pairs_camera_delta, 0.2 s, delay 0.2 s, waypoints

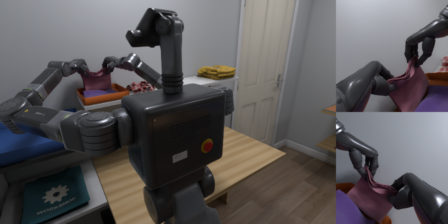R -362 -236 1094, -55 51 66, -58 -80 14, 1, tips 17 40 124, 21 57 125, 4 55 125, -13 51 122, -27 52 110. L -455 -216 1056, 8 38 92, -1 93 -38, 1, tips 15 -36 126, 20 -53 126, 4 -52 126, -13 -48 122, -28 -48 110. Base. Camera 1493, -5 -94 -35

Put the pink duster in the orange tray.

R: position x=+15 y=+20 z=-16 rotation rx=-1.5 ry=-1.8 rz=-2.7 grip=-1 thumb thumb_x=+0 thumb_y=+14 thumb_z=-6 index index_x=-1 index_y=-9 index_z=-4 middle middle_x=+0 middle_y=-4 middle_z=-2 ring ring_x=+0 ring_y=-1 ring_z=+0 | L: position x=+17 y=+21 z=-20 rotation rx=-2.6 ry=-2.4 rz=-0.9 grip=-1 thumb thumb_x=+2 thumb_y=-25 thumb_z=-9 index index_x=-1 index_y=+14 index_z=-5 middle middle_x=+0 middle_y=+6 middle_z=-3 ring ring_x=+0 ring_y=+1 ring_z=-1 little little_x=+1 little_y=-1 little_z=+0 | base forward=-1 left=+0 turn_left=+0.0
